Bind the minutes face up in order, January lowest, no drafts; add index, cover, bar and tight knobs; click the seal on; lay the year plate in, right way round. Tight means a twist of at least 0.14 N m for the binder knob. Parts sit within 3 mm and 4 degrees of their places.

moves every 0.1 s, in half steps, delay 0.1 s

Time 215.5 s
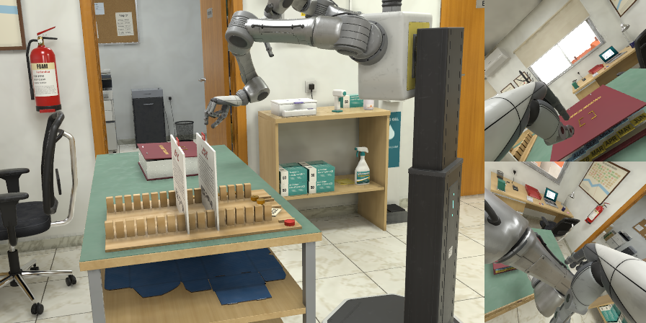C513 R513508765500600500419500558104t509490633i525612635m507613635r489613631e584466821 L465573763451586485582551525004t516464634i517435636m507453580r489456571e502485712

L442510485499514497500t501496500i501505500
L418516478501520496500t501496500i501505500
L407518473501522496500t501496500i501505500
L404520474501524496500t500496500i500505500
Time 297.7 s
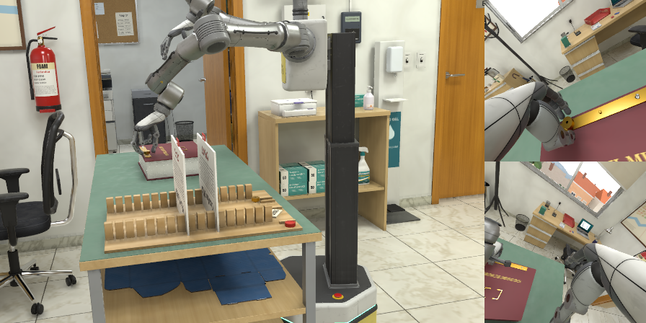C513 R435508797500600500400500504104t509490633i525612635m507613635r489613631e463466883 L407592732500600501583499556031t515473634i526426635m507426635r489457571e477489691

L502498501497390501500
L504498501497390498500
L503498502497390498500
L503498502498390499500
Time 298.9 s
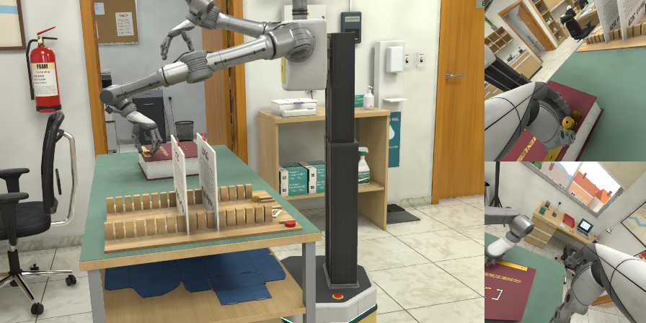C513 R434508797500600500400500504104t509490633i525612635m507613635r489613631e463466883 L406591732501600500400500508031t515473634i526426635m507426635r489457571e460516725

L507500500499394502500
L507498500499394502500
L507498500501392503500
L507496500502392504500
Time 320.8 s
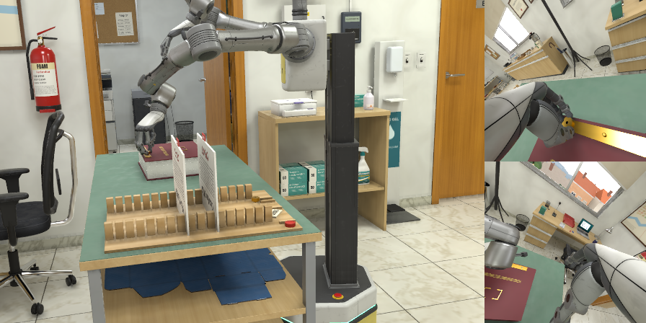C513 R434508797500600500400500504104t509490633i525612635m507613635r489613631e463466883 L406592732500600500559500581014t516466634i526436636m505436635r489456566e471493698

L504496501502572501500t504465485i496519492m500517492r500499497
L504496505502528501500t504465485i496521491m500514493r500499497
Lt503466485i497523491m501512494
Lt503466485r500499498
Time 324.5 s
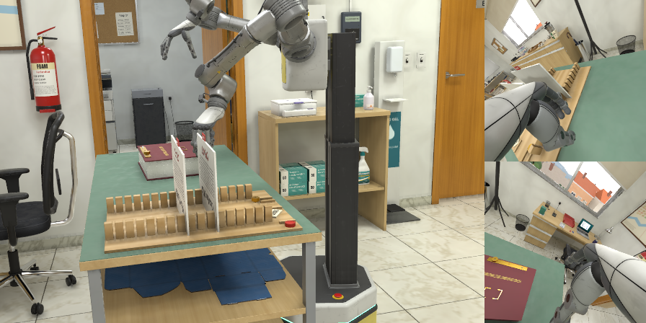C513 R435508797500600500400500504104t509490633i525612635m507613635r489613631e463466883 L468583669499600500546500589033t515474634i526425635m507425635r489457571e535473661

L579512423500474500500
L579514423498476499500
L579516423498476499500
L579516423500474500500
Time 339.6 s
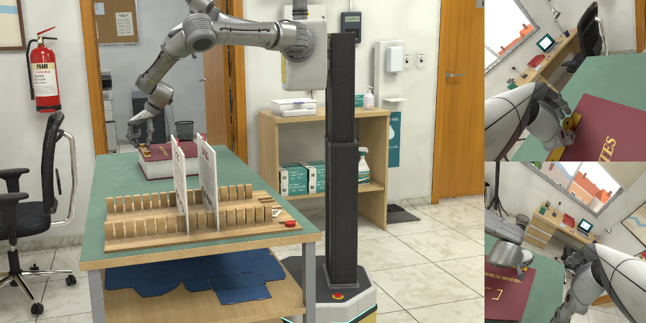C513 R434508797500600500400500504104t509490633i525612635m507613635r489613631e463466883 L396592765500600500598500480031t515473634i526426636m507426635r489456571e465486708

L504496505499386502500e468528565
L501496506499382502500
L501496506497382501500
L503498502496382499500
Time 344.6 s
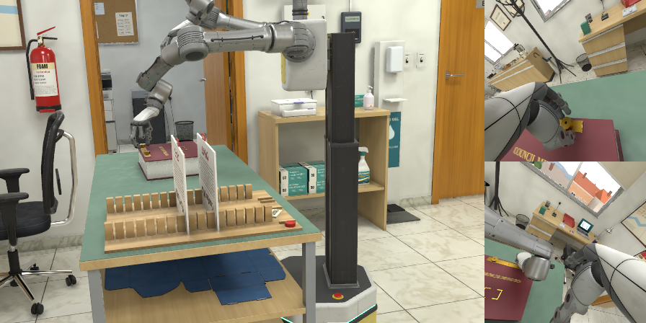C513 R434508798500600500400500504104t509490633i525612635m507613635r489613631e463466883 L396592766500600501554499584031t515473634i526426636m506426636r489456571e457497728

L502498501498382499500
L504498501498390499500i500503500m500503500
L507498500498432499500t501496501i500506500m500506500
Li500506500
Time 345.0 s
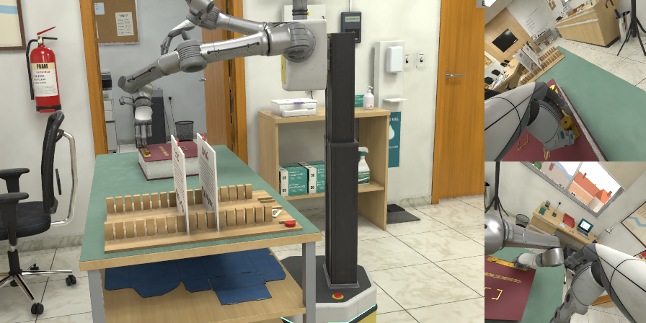C513 R434508797500600500400500504104t509490633i525612635m507613635r489613631e463466883 L396592766500600501471499596031t515473634i526426636m506426636r489456571e455508746

Lt501496500i500506499m500506499
L503498499499500502500t501494500i500506500m500501500
Lt501494500i500501500
hold
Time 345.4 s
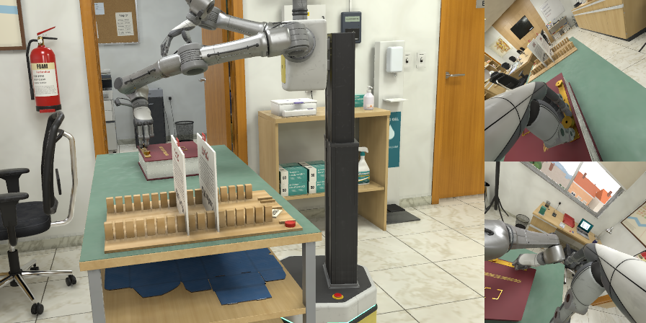C513 R435508797500600500400500504104t509490633i525612635m507613635r489613631e463466883 L396592765500600500461500592020t515468634i526433636m506432636r489456571e455510748

Lt500497499i499503499m500504499
Lt500494497i499507498m500507497r500500498
Lt501490496i499509497m500509496r500500497
L504496501500508500500t501490497i499507498m500507497r500500497
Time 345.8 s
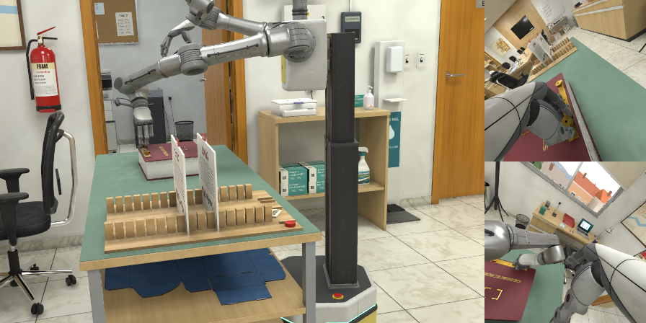C513 R434508798500600500400500504104t509490633i525612635m507613635r489613631e463466883 L396592766500600500461500592018t516466634i526433636m506432636r489456571e455510748

L502496501500550500500t500490497r500500497
L501496503500594500500t500490497r500500497
L503496502500614500500t500490497r500500497
L503496502500616500500t500490498r500499497
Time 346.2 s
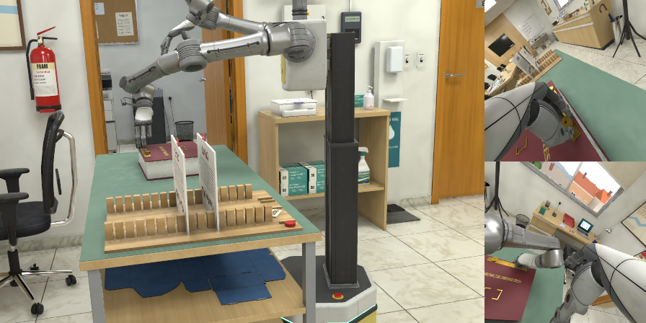C513 R434508798500600500400500504104t509490633i525612635m507613635r489613631e463466883 L396592766500600500496500600016t516466634i526435635m506433635r489456566e455504741

L503496502500616500500t500490498r500499497
L503496502500616500500t500490498r500499497
L504496501501616498500t500490497r500499497
L504496501503616499500t500489497
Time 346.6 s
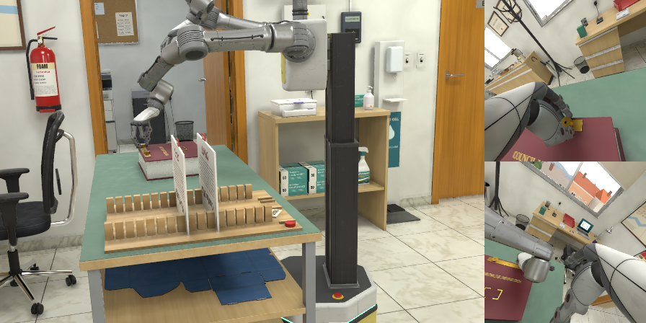C513 R435508797500600500400500504104t509490633i525612635m507613635r489613631e463466883 L396592766500600499575501566016t516467634i526435635m506433635r489455563e458493724

L504498501503614499500t500490497r500499499
L504498501503606499500t500492498i499504499m500505499e526480450
L503496499502568501500t500497499i500501499m500502499
L502494501503524502500t500501500i500501500m500501500r500501500
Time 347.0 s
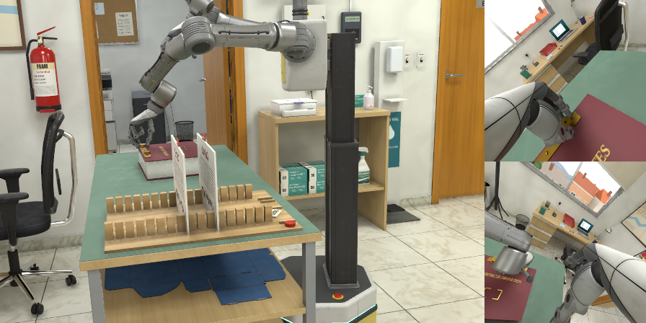C513 R435508797500600500400500504104t509490633i525612635m507613635r489613631e463466883 L397592766501600499599499487016t516466634i526435635m506432635r489454561e464488709

Lt500501500i500499500m500500499
L502498501t500501500m500499500
Lm500499500
L503498499500500500500t500502500i500497500m500497500
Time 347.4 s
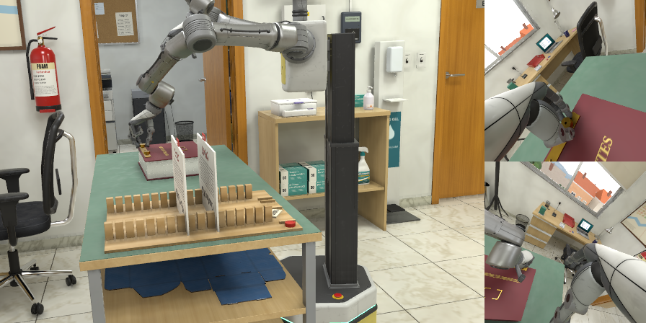C513 R434508798500600500400500504104t509490633i525612635m507613635r489613631e463467883 L396592766500600500597500476020t515468634i526434635m506432635r489455561e465487707

Lt499506500i500492500m500494500r500500503
Li500493500m500495500r500501506
Lt500503500r500500507
Lr500501506
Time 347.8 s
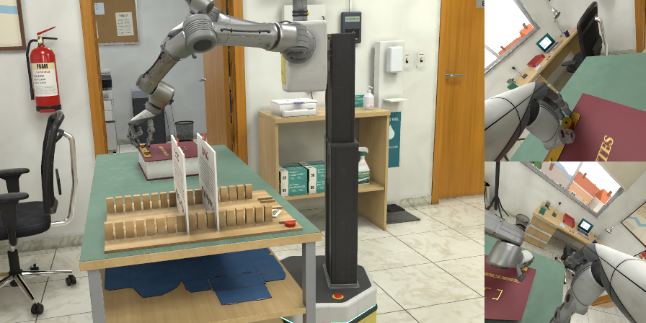C513 R434508797500600500400500504104t509490633i525612635m507613635r489613631e463467883 L396592766500600500597500476030t515473634i526427635m507426635r489455563e466487707

Lt500499500r500501505
L503498502
hold
hold
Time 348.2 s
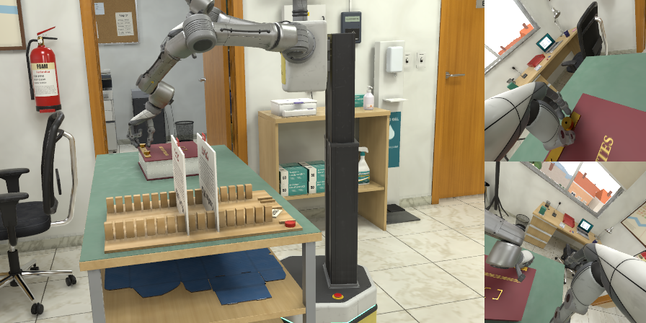C513 R435508797500600500400500504104t509490633i525612635m507613635r489613631e463467883 L396592766500600500597500476031t515473634i526426635m507426635r489457571e466487707

L505500503498452499500e488524518
L502500504500402500500
L499496504499382502500
L499496504497382501500
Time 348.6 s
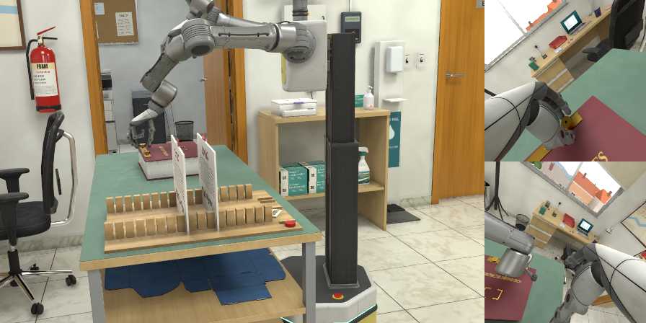C513 R435508797500600500400500504104t509490633i525612635m507613635r489613631e463466883 L396592766501600501598499522031t515473634i526426635m507426635r489457571e464490710

L501498503497382501500
L502498501497380501500
L503498502497382501500
L503498502497382498500
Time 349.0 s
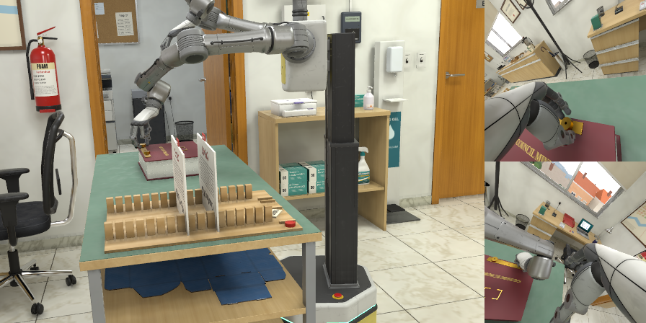C513 R434508797500600500400500504104t509490633i525612635m507613635r489613631e463467883 L396592766499600501544499590031t515473634i526426635m507426635r489457571e457498727

L504498501497382498500
L505498503498390499500t500498500i500502500m500502500
L506500502498432499500t501494500i500505500m500505500
L506498502500476500500i500505500m500505500
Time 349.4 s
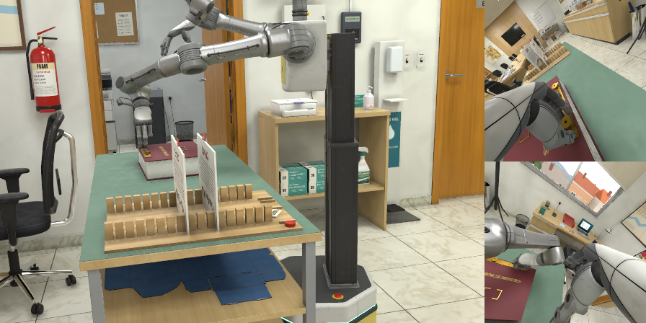C513 R434508798500600500400500504104t509490633i525612635m507613635r489613631e463466883 L396592766500600500465500594029t515472634i526427636m507427635r489457571e455509746

Lt501495500i500505500m500505500
Lt501496500i500506500m500505500
L503498499t501496500i500501500m500506500
Lt500498499i499502499m500501499
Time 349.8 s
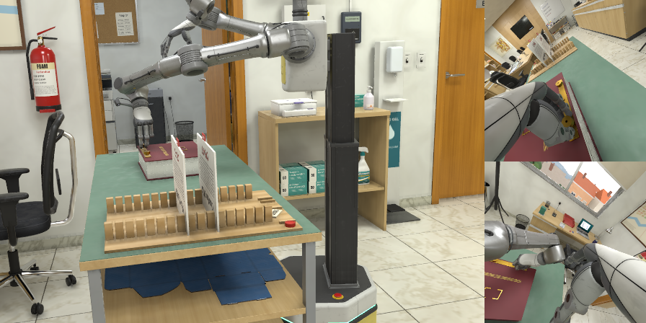C513 R435508797500600500400500504104t509490633i525612635m507613635r489613631e463466883 L396592766500600500461500592019t516467635i526432636m507432636r489457571e455510748

Lt501493498i499503499m500502498r500500499
Lt501491497i499505498m500503497r500500497
Lt501492498m500504498
L503496499499508502500t500493498r500500497
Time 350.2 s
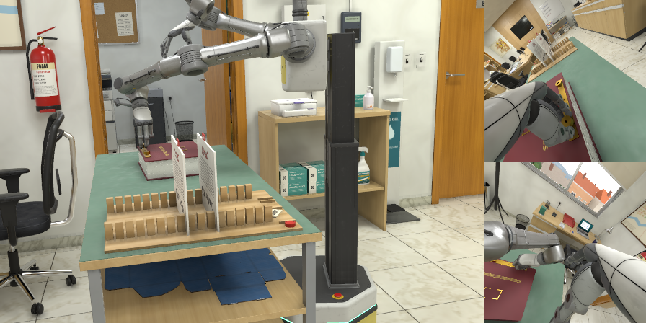C513 R434508798500600500400500504104t509490633i525612635m507613635r489613631e463466883 L396592766500600500461500592018t516466634i526432635m507432635r489457569e455510748

L502496501499548502500t500493498m500505499r500500497
L502496501500592500500t500492498i499505499r500500497
L502496501500614500500t500491498i499506499r500499497
L503498499500618500500t500490498m500506498r500499497
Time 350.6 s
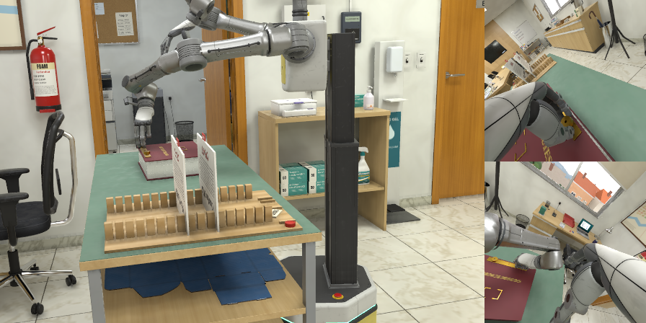C513 R435508798500600500400500504104t509490633i525612635m507613635r489613631e463466883 L396592766500600500507500600017t516466634i525432635m506432635r489457565e455505741

L503496502500616500500t501489497r500499497
L503498502500618500500t501488497r500499497
L503498502501616498500t500489497
L503496502503616499500t500489497r500499498
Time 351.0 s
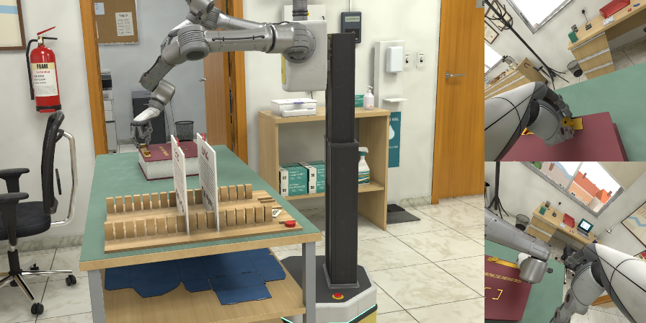C513 R435508797500600500400500504104t509490633i525612635m507613635r489613631e463467883 L396592766500600499582500558017t516466634i525434635m506433636r489455562e458495723

L503498502503614499500t500489497r500498499e534478429
L504498501503608499500t500491497i500503499m500504498r500499499e525476452
L502496501502568501500t500497499i500501499m500502499r500500501
L499496502503524502500t500501500i499500500m500501500r500501501
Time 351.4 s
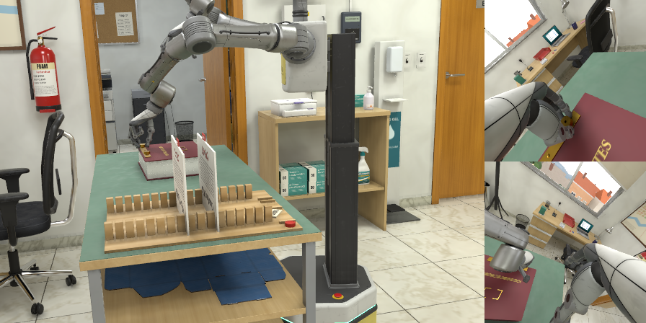C513 R434508797500600500400500504104t509490633i525612635m507613635r489613631e463467883 L397592766501600499598499481017t516466634i526433635m506432635r489454560e465488708

Lt500501500i500499500m500499500
hold
Lt500500499i500498500m500498500
L503498502500500500500t500502500i500497500m500497500
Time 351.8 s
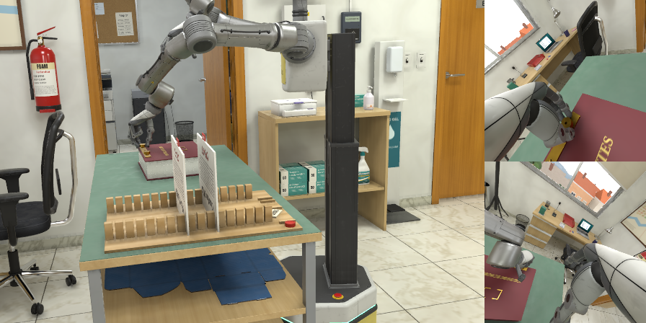C513 R435508797500600500400500504104t509490633i525612635m507613635r489613631e463467883 L396592766500600500597500477020t515469634i526433635m506431635r489454561e466488707

L503498502t499505500i500493500m500494500r500501502
Lt499505500r500501506
Lt500503500m500497500r500502507
Lr500501506
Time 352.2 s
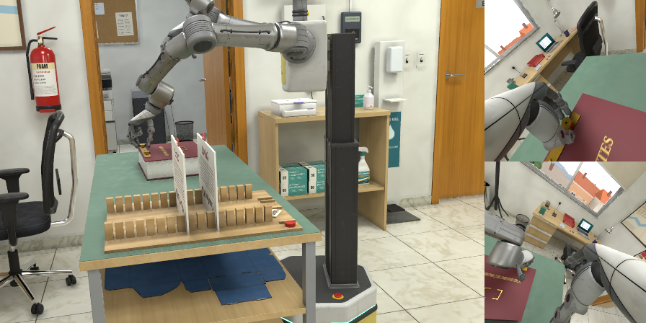C513 R434508797500600500400500504104t509490633i525612635m507613635r489613631e463467883 L396592766500600500597500476031t515473634i526426635m506426635r489456565e466488707

Lt500499500r500501504
Lr500500503
hold
hold
L503498502500454500500
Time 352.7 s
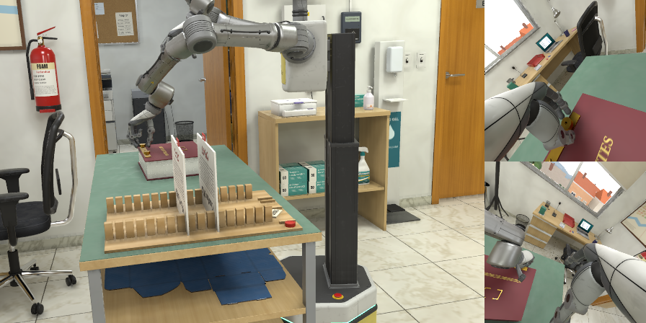C513 R434508797500600500400500504104t509490633i525612635m507613635r489613631e463467883 L396592766500600500597500476031t515473634i526426635m506425635r489457571e466488707

L503498502500406500500
L501496503499386502500
L501496503497384501500
L501498503497382501500
